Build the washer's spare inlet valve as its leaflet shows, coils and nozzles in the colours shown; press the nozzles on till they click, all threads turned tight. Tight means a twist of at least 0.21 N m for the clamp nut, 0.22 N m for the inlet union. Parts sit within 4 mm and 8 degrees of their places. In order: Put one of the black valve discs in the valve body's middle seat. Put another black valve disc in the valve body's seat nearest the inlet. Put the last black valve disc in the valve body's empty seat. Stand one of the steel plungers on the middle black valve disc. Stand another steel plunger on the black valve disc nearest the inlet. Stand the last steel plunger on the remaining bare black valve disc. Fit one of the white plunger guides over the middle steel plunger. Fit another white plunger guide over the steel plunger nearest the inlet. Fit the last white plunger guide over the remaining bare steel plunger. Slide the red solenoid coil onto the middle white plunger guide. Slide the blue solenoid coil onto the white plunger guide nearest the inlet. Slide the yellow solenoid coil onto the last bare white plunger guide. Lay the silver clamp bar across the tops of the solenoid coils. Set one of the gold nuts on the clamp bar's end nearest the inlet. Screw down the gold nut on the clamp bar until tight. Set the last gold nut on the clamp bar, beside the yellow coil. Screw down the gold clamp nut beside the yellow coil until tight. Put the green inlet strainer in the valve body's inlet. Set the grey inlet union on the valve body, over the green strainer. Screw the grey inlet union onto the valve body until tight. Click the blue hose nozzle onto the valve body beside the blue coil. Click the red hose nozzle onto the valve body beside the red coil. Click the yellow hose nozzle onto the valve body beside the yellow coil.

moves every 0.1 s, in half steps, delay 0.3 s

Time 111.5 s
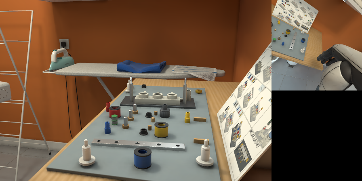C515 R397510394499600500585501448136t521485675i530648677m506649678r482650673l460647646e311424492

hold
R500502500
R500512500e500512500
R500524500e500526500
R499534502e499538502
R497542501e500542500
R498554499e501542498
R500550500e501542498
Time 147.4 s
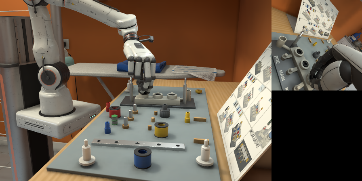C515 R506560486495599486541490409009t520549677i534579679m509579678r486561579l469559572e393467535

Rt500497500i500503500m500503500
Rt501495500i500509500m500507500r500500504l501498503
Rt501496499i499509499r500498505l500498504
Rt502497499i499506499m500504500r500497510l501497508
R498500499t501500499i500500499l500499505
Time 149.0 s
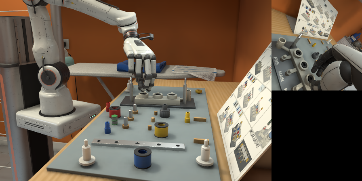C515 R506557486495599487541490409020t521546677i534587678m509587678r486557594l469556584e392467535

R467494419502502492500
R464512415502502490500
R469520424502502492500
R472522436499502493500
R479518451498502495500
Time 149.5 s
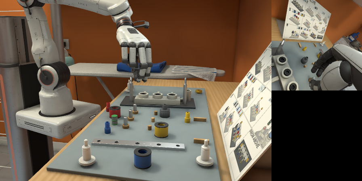C515 R500547470501599489540489409020t521546677i534587678m509587678r486557594l470555584e385468540

R484514464
R491508476497500497500
R494502489
hold
hold
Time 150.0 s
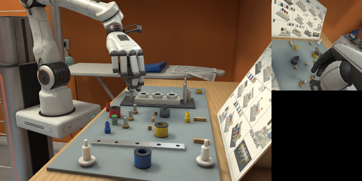C515 R495551458505599489539488409020t521546677i534587678m509587678r486557594l470555584e387468544

hold
R509526504t500502500m500499500
R516552508t501505499i500498500m500497499r500501497l500500498
R513564506t500501500i500500501m500499500r500500499l501500500
R505558503500500500500t500504499i500498499m500498499r500501498l500500499
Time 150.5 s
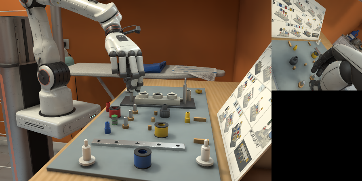C515 R495552458505599488539487409020t521546677i534587678m509587678r486557594l470555584e386468544

R500548500t500498501i500499500m500500501r500500501l500500501
R498532499r500500501l500500501
R498516499i500501501
Rt500499500
hold
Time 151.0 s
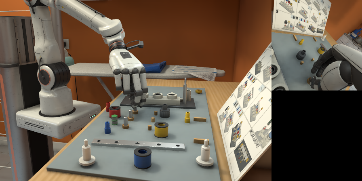C515 R497567459505599489539488409015t522549676i534585678m509585678r486557593l469555584e392467540

hold
Rt500506500i500494500m500494500
hold
Ri500493500m500494500
Rt500505500i500493500m500494500
Rt500502500i500493500m500494500
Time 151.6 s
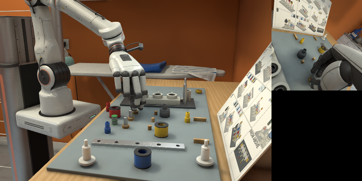C515 R497568459505599489539488409012t522550677i534583679m509582679r486557594l470555584e393467540

Rt500503499i500498499m500498499
Rt500507497i499499498m499498497r500500497l501501498
Rt501511496i499499498m499498497r500500496l501501496
R500492500t500509497r500500496
R500478500t500508498i499495499m500496499r500500496l501501496
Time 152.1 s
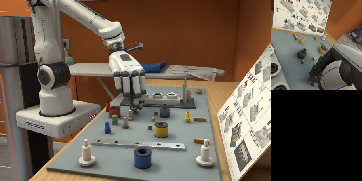C515 R497568459505599489539488409003t522553677i534576678m509577679r486557594l470555584e393467540

R506464507t500507498i499496499r500500496l501501497
R517456521t500505499m500497499r500501496l501501497
R535456538r500501496l500501497
R552464555502498501500t500506498r500501496l500500497
R557474562t501507498m500497499r500501496l500501497
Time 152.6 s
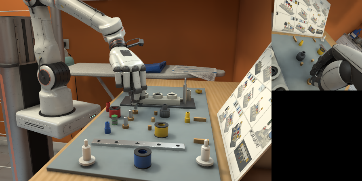C515 R499561461505599488539487409000t522556676i534577678m509576678r486557587l470557578e391467540

R557482563502498501500i499496498r499501497l500501497
R551488557t501508497i499495498m500496498r499501497
R544492549r499502498l500501498
R533494537
R523496526503498499500
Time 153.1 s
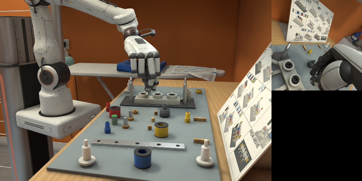C515 R512555475505599488539487409000t522556676i534577678m509576678r486558582l469559574e394467536

R515496516t500507498r500502499
R506498507
hold
hold
R498498499
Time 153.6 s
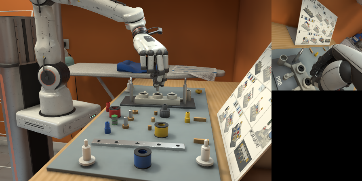C515 R519553483505599489540488409000t522556676i534577678m509576677r486561580l469560572e400466534

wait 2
R497504501496500498500
R496512505494500495500
R495516506492498494500
R496516505494500495500
R497516501
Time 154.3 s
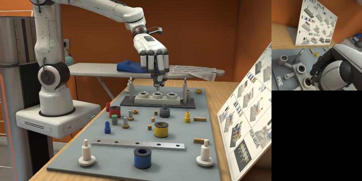C515 R519554483505599488540487409000t522556676i534576678m509576677r486561579l469560572e399466534

R498516499498500499500
R498516499
R498514499
R498508499
hold
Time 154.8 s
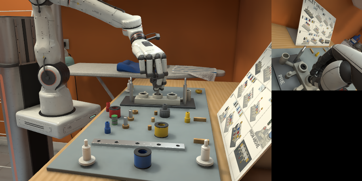C515 R519559484509598483540481410000t522556676i534576678m509576677r486561579l469560572e399466534

hold
Ri499496499m500497499
Rt500504499i499499499m500500499r500499502l501499502
Rt500498500i499503500m500504500r500498505l501498505
Rt500494501i500506500m500507501r500495510l502496509
Rt500493501i500506500m500507501r500497511l501497509
Rt500492501i500505500m501506501
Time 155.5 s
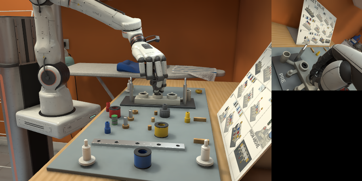C515 R519560484509598483540481410000t522556676i534577678m509576677r486561580l469559573e399466534

Rt499492501i500502500m500502500r500501504
Rr500500502l500500502
Rt499495501i500499500m500499500
Rt500501500r500500501
hold
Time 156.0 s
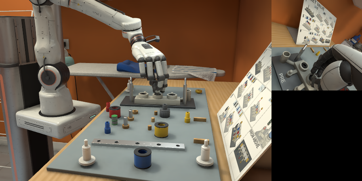C515 R519560484509598483540481410013t522551676i534584678m509585678r486557592l470555583e399466534

Rt501503500
hold
R500496500t501500500i500502500m500502500
R500478500t500499500
R495458496t500498500
R484442477
R472444456502500501500
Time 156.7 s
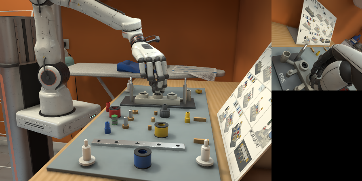C515 R519560484509598483540481410014t522549677i534584678m509584678r486557594l470555585e399466534

R458460434504502502500
R447484418503502503500
R442502410503502503500
R443508412
R443510412501502503500
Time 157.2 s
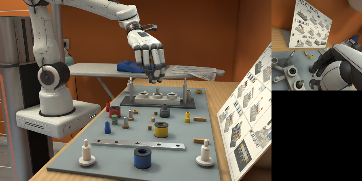C515 R512548473508599485539483410017t521547677i534585678m509586678r486557594l470555585e391467538

R447510418501502503500
R454510428
R462508443499502502500
R469504457
R479504468
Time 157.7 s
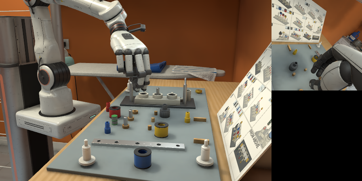C515 R498550452506599489539487409017t521547677i534585678m509586678r486557594l470555585e392467541

R490502484
hold
hold
hold
R506526507
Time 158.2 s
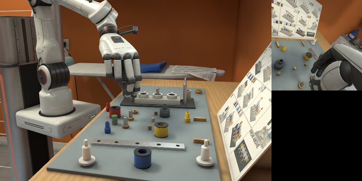C515 R491552441505599489539488409017t521547677i534585678m509586678r486557594l470555585e394467542

R510552511
R509562509
R503556503
R500546500
R499532502
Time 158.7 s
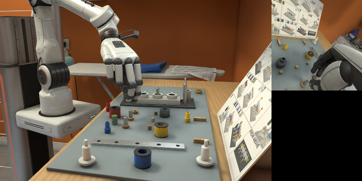C515 R492557443504599489539488409017t521547677i534585678m509586678r486557594l470555585e395467541

R499516502
hold
hold
hold
Rt500506500i500495500m500495500
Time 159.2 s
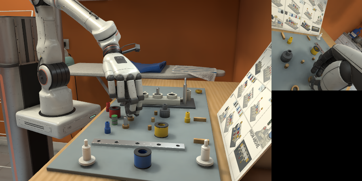C515 R493568443505599489539488409017t521547677i534585678m509586678r486557594l470555585e399466538

hold
Rt500506500i500495500m500494500
Rt500505500i500495500m500494500
Rt500505500i500495500m500494500
Rt499500500i500495500m500498500
Rt500503499i500499500m500498499
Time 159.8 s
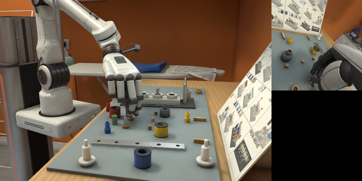C515 R493568443505599488539488409007t522553677i534581678m509581678r486557594l470555585e398466538

Rt500507497i499498499m500497498r500500498l500500498
Rt501512496i499498498m499496497r500500496l501501496
Rt501510497i499496498m499496498r500500496
R498490499m500496498r500500496l501501496
R500474500r500500496l501501496
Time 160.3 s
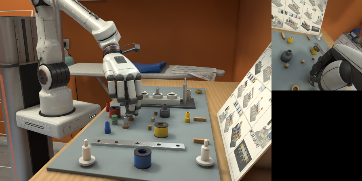C515 R493568443505599489539488409002t522554677i534577678m509577678r486557594l470555584e398466538

R515462511r500500496
R539464535r500501496l500501497
R560470556r500501496l500501497
R571476570502498501500
R578480575r499501496l500501497
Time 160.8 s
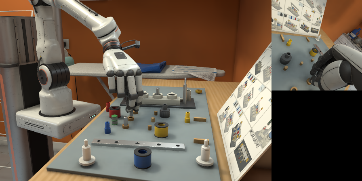C515 R494563444505599488539488409000t522556676i534578678m509576677r486557587l470557578e397466539

R580484574
R577486573
R575486572503496499500r500502498l500501499
R567488564
R558488555
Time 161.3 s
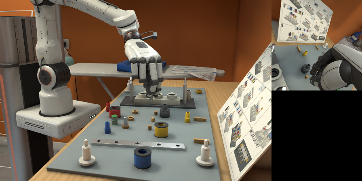C515 R513557462504599488539487409000t522556676i534578678m509576677r486558581l469559574e401466535

R546490543
R530492529
R518496517
R507498508
R503498503
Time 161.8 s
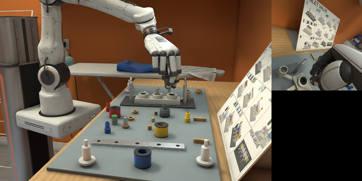C515 R531554478504599488540487409000t522556676i534578678m509576677r486560580l469560573e411466532

hold
hold
hold
hold
R495504502495500496500
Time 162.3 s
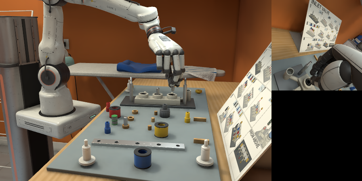C515 R534553480505599489540488409000t522556676i534578678m509576677r486560580l469560573e414467532

R492510507490500493500
R491512509488500492500
R492514507488500492500
R496514505
R497516501
R498516499
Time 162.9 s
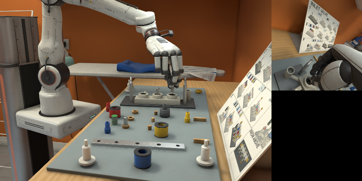C515 R533555482509598482540480411000t522556676i534578678m509576677r486560580l469560573e411466533

R498514499
R498506499
R498502499
hold
hold
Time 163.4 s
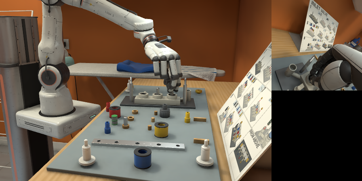C515 R533559482510597480540478411000t522556676i534578678m509576677r486560580l469560573e412466533

Rt500507498i499496499m499497499r499501500
Rt500501499i499500500m500502500r500498503l500500503
Rt499495500i499504500m500506500r500498508l502495507
R498500499498500499500t499493501i500505500m500508501r500497512l502496511
Rt499493501i500505500m500507501r500499510l501497508
Ri500503500l500500505
R498498499t500499500i500501500m500501500r500500503
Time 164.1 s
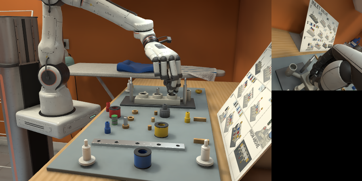C515 R533560482510597480540478411002t522555676i534580678m509578677r486558583l469558576e412466533

Rr500500501
Rm500499500
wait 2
R498478499t500498500i500502500m500502500
R495456496
R484440482502502501500
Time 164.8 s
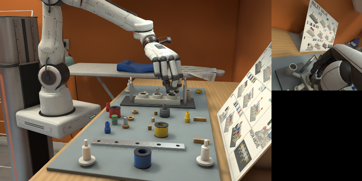C515 R532560482511597480540477411014t521549677i534584678m509584678r486557594l470556584e412466533

R468442463504506502500
R452458441504508502500
R439482426503508503500
R434500419503508503500
R434504419504510502500
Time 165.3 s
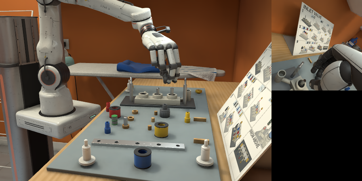C515 R528548476510598481537478410017t521547677i534586678m509586678r486557594l470556584e407466533

R435506422504512502500
R434508419501512503500
R434508419501512503500
R434508419503512503500
R436508420503510503500
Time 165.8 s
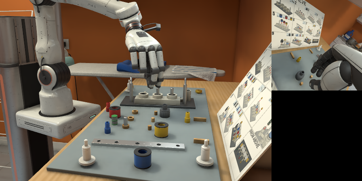C515 R510548455506599485530484406018t521547677i534586678m509586678r486557594l470556584e400466535

R441508427501508503500
R449506439499508502500
R457506449499506502500
R467504461500504500500
R476502471498504499500
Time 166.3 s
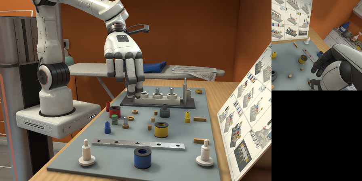C515 R493551435503599488522488403018t521547677i534586678m509586678r486557594l470556584e400466537

R487500485497502501500
R495500496
hold
hold
R510524502
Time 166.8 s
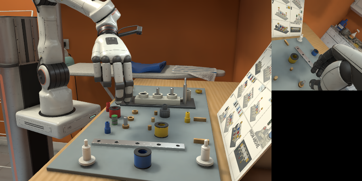C515 R486552427503599488519488403018t521547677i534586678m509586678r486557594l470556584e402466536

R518550504
R514562502
R505556503
R499544502
R499532502
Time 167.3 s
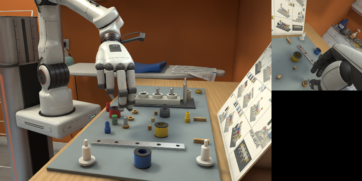C515 R489559427502599488519488403018t521547677i534586678m509586678r486557594l470556584e404466534

R498516499
hold
hold
R499498502
Rt500504500i500497500m500497500
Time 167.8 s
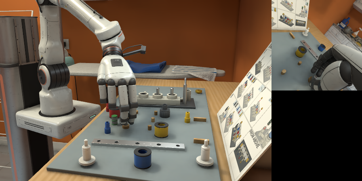C515 R489568427502599488519488403018t521547677i534586678m509586678r486557594l470556584e407466531

Rt500506500i500494500m500494500
Rt500506500
Rt500506500i500494500m500494500
Rt500506500i500494500m500494500
Rt500500499i500494500m500494500
Rt500503499i499498499m500499499
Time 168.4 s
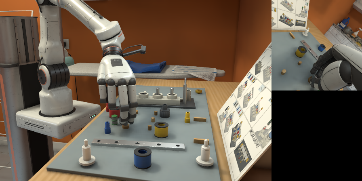C515 R489568428502599488519488403008t521552677i534581678m509581678r486557594l470556584e407466531

Rt501508497i499498498m500498497r500500498l500500498
R498496499t501513496r500500496l501500496
R498482499t501509497i499498499r500500496l501501496
R501464503t500506498r500500496l501501496
R505448522500496500500t500507498i499496499m500496499r500500496l501501496
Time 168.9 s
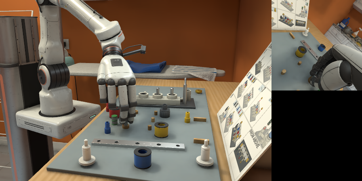C515 R489568428502599488519488403002t521555677i534577678m509577678r486557593l470556583e407466531

R510442544500492500500t500505499i499496499m500497499r500501496
R518446570500486500500r500501496l500501497
R523462590500482500500t501507498r500501496l500501497
R526474602502480501500t501508497i499496498m500496498r500501496l500501497
R525484604502480501500t501509497r499501497l500501497
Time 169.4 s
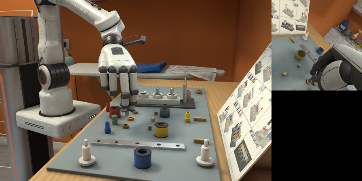C515 R491558432503599488522487403001t521556676i534578678m509577678r486557586l470557578e402466535

R527488605504480500500r499501497
R527488603504480500500r499502498l500501498
R527490600504480500500l500501499
R526494596504482502500
R521502583504486502500r500502499
